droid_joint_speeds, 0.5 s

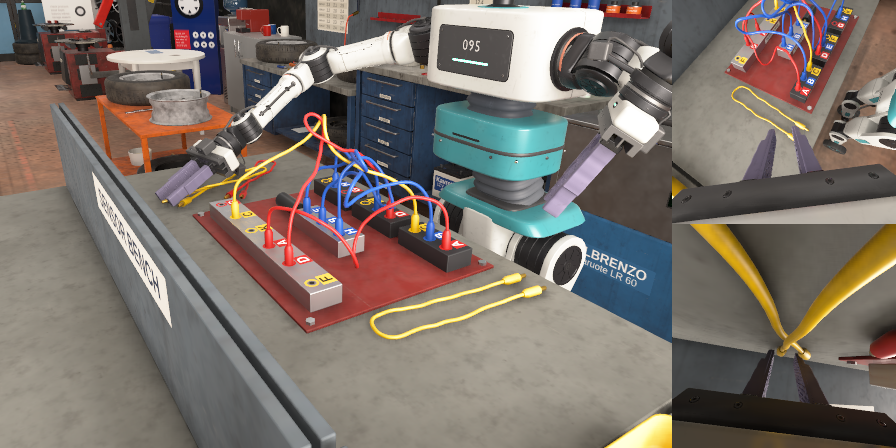R joints 67 56 -92 78 11 -9 -106, 708 -330 900, 87 23 -44, -26 97 -1, 36. L joints 131 108 -108 122 108 -90 -34, 337 381 1052, 28 -39 -88, -81 -58 0, 30. Torso joints 386. Base. Camera 1004 834 1342, -49 -77 -41, -84 54 1

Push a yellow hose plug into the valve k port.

[0.15, 0.20, -0.12, 0.24, 0.08, -0.04, -0.02, 0.77, 0.00, 0.00, 0.00, 0.00, 0.00, 0.00, 0.00, 0.76, 0.000, 0.000, 0.000, 0.000]
